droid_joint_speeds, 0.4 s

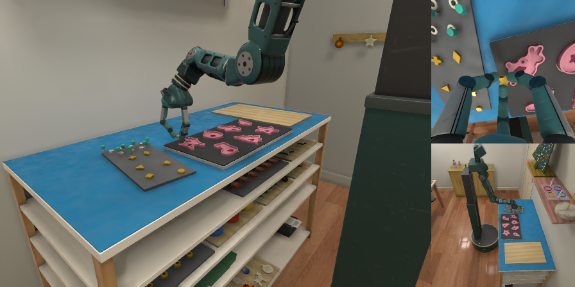R joints 14 13 84 36 -78 116, 491 -40 849, 0 0 -100, -67 -74 -1, 17, tips 0 -17 152, 14 8 152, -15 9 152. Torso joints 772. Base. Camera -139 509 1115, 61 -71 -34, -76 -65 -1

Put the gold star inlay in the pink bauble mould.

[0.60, 0.35, -0.54, 0.15, -0.31, -0.70, 0.99, 0.000, 0.000, 0.000, 0.000, 0.000, 0.000, 0.000, 0.000, 0.000, 0.000, 0.000, 0.000, 0.000]
